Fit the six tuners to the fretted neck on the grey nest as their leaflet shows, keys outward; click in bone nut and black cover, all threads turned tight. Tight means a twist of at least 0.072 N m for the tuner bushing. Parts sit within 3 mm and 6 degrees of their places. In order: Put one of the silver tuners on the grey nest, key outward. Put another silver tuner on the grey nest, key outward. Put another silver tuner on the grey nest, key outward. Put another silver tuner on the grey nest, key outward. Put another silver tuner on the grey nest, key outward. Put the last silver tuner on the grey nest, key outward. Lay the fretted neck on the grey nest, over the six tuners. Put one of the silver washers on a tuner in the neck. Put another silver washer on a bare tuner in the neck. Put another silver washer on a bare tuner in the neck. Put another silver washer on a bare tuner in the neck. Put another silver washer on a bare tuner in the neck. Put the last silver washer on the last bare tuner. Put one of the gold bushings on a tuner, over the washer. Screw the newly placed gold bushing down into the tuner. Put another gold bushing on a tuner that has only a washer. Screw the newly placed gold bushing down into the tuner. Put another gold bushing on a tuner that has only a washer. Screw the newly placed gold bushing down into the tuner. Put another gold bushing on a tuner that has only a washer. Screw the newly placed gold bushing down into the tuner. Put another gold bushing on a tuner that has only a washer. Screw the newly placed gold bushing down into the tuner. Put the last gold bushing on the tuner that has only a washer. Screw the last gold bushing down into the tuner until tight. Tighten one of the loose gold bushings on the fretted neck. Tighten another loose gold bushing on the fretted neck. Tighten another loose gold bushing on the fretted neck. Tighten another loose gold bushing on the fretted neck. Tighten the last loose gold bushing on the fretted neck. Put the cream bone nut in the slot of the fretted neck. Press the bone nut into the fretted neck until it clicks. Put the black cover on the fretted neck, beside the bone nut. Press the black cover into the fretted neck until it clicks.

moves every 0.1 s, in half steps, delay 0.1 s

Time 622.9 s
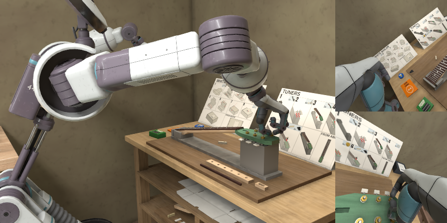C513 R595596562499600502600501506000t521543633i527571636m509554580e533507454 L478553721500600500407500464042t522484647i521399648m509445593e343529716

R498502500498540500500
R498502502498538500500
R498502502498538500500e516490544
R498502502498538500500
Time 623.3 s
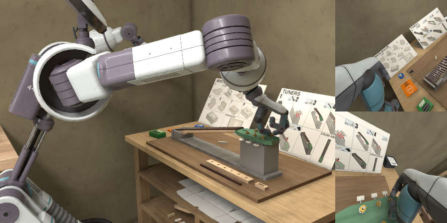C513 R594596562499600502598501478000t520543633i527570636m509556579e536507460 L478552721500600500407500464042t522484647i521399648m509445593e343529716

R498502502498530500500t508517492i503484491m500500499
R500502504498516500500t508516492i503485492
R500502504498506500500t504508496i501493496
R501502506498502500500t498500500i497499500m500500501
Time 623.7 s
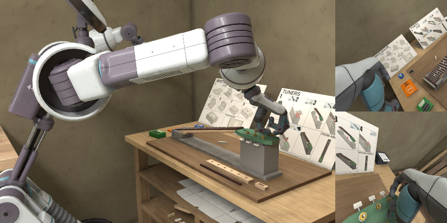C513 R594596561500600501592501461000t522544634i531570637m509556578e538506466 L478552720500600500407500464042t522484647i521399648m509445593e343529716

R501502508498502500500t498499500i497500500
R501502506500504502500t499498500i498501500
R500500502500504502500t500498500i499502500
Rt500497500i499502500
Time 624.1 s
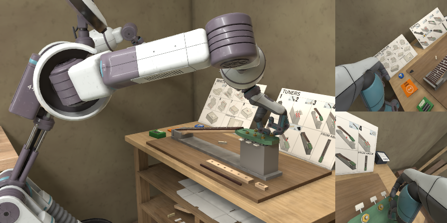C513 R594597562499600501591501459000t520542634i527571636m509556579e539506468 L478553721500600500407500464042t522484647i521399648m509445593e342529716

R500498500500502500500t501495500i499507499m500500501
Rt502497500i499506499m500499506
Rt503499500m500498509
Rt503501500i500501500m500499509
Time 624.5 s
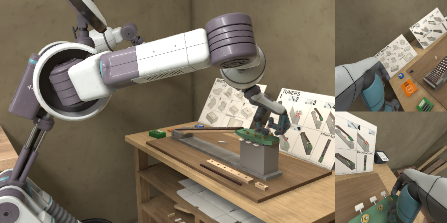C513 R594596562499600501591501458007t521538634i526577636m509555583e539506468 L478552721500600500407500464042t522484647i521399648m509445593e342529716

Rm500500507
R500500500500476500500i500499500
R502502500500442500500e479502444
R502502498500420500500m500500501
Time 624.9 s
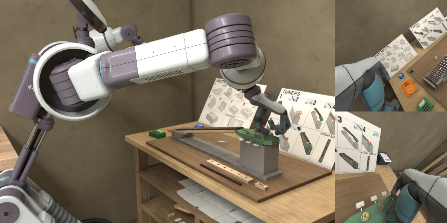C513 R594597562499600500595501469006t524539633i526577636m509554592e539506466 L478553721500600500407500464042t522484647i521399648m509445593e342529716

R502500496502412500500e465510419
R502500498504410500500
R502500500504412500500e469508439
R504500500504434500500
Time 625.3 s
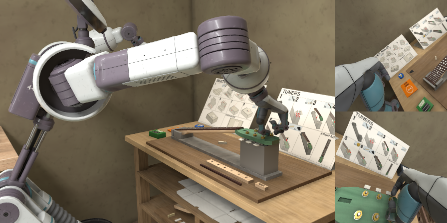C513 R594597562499600499595501532006t524539633i526577636m509554592e532508452 L478552721500600500407500464042t522484647i521399648m509445593e343529716

R502502498504466500500
Rt500503500i500496500
R500502498502502500500t500505500i501495500
Ri501495500
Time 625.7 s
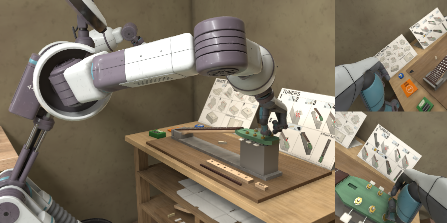C513 R595596562499600500585500552003t524541633i527575636m509554592e530508447 L478553721500600500407500464042t522484647i521399648m509445593e342529716

R500502500500504500500t500504500i500495500
Rt500498500i500495500
R500502502500504500500t501501498i501497498
Rt502508496i502492495m500500497
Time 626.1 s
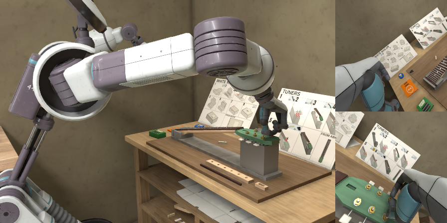C513 R595596562500600500587500550000t524543634i527570637m509554592e530508447 L478552721500600500407500464042t522484647i521399648m509445593e343529716

R498502500500502500500t502514493i503488492m500499496
R498502500500510500500t502516492i503486491m500500496
R498502500500526500500t502516492i502484491m500500496
R496502502500534500500m500500496
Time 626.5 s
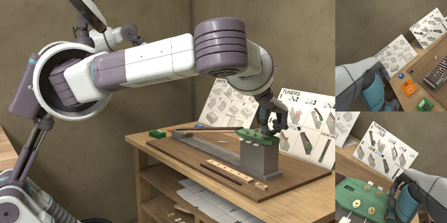C513 R595596562499600500590501544000t525544633i532570636m509554588e530509447 L478552720500600500407500464042t522484647i521399648m509445593e343529716

R496502504500538498500m500500496
R498502502498538498500t503516492m500500496e513490529
R498502502498538500500
R498502502498538500500i498484490m500500496
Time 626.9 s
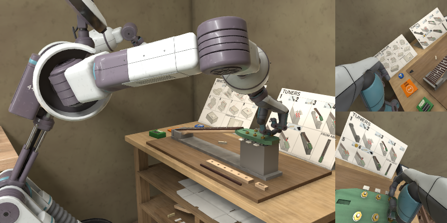C513 R595596562500600501598500519000t522544633i532570637m509554583e532508451 L478552721500600500407500464042t522484647i521399648m509445593e343529716

R498504502498540500500
R498504500498540500500
R498504498498540500500t509516491m500502499e515488537
R498504496498538500500
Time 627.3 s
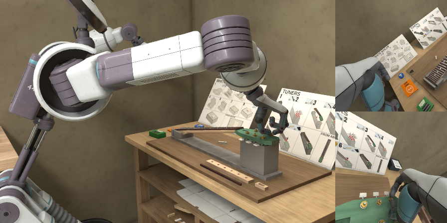C513 R594596563500600501600501491000t519544633i529571637m509554579e535507458 L478553721500600500407500464042t522484647i521399648m509445593e343529716

R498504496498540500500
R496504498498540500500t505514494i502483490
R496504496498540500500i502483489e514498539
R497504494498532502500
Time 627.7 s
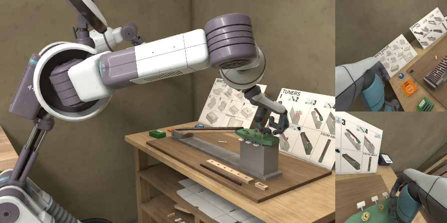C513 R594596563500600501593500464000t521546632i527570637m509556579e538506465 L478553721500600500407500464042t522484647i521399648m509445593e343529716

R497506494498518502500t506515493
R497506494498508500500t503508497i502491495
R497504492t501500500i500499500
R497504492500504502500t501499500i500501500
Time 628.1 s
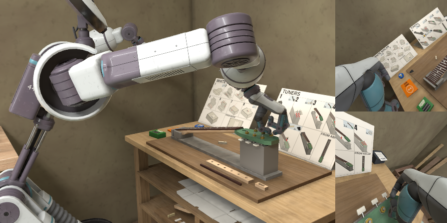C513 R594596563500600501588500453000t520546632i527570637m509556579e540506470 L478553721500600500407500464042t522484647i521399648m509445593e343529716

R497504494500506502500t500499500
Rt500498500i499502500
R498502498500504500500
Rt500495500i499506500m500500501
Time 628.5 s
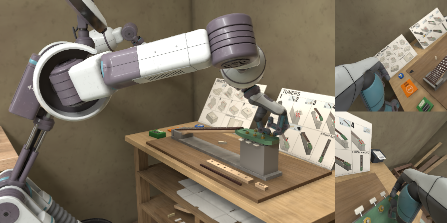C513 R594597562499600501587501450000t520544632i527571637m509556579e540506470 L478552721500600500407500464042t522484647i521399648m509445593e343529716

Rt502494501i499507499m500499506
Rt503495501i500504499m500498509
Rt503499501i500501499m500498509
Rm500500507
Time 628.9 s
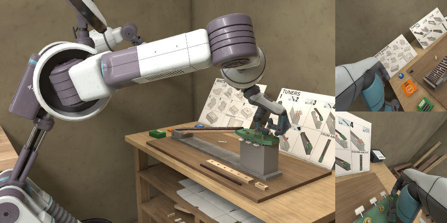C513 R594597562499600501586501450007t522538633i526577636m509554587e540506471 L478552721500600500407500464042t522484647i521399648m509445593e343529716

hold
R500500500500494500500m500501503
R502500500500460500500e486496461
R504500498500422500500
